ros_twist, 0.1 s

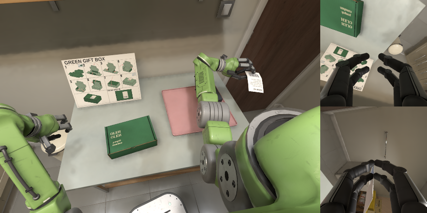R 464 -675 299, -41 -90 -17, -7 -16 98, 0, tips 18 -4 146, 18 9 146, -18 6 146, -18 -7 146. L 500 219 273, 44 -6 -89, -18 97 -15, 20, tips 19 18 147, 18 -18 146, -18 -18 146, -18 18 147. Base. Head -23 53. Camera 102 -31 774, 56 -23 -80, -39 -92 0

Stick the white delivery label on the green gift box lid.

right_twist: {linear: {x: 0.000, y: 0.000, z: 0.000}, angular: {x: 0.00, y: 0.00, z: 0.00}}
right_gripper: {position: 0.000}
right_thumb: {thumb_x: 0.000, thumb_y: 0.000, thumb_z: 0.000}
right_index: {index_x: 0.000, index_y: 0.000, index_z: 0.000}
right_middle: {middle_x: 0.000, middle_y: 0.000, middle_z: 0.000}
right_ring: {ring_x: 0.000, ring_y: 0.000, ring_z: 0.000}
left_twist: {linear: {x: 0.000, y: 0.000, z: 0.000}, angular: {x: 0.00, y: 0.00, z: 0.00}}
left_gripper: {position: 0.020}
left_thumb: {thumb_x: 0.000, thumb_y: 0.000, thumb_z: 0.000}
left_index: {index_x: 0.000, index_y: 0.000, index_z: 0.000}
left_middle: {middle_x: 0.000, middle_y: 0.000, middle_z: 0.000}
left_ring: {ring_x: 0.000, ring_y: 0.000, ring_z: 0.000}
cmd_vel: {linear: {x: -0.028, y: 0.002}, angular: {z: -0.12}}
head: {pan: 0.00, tilt: 0.00}
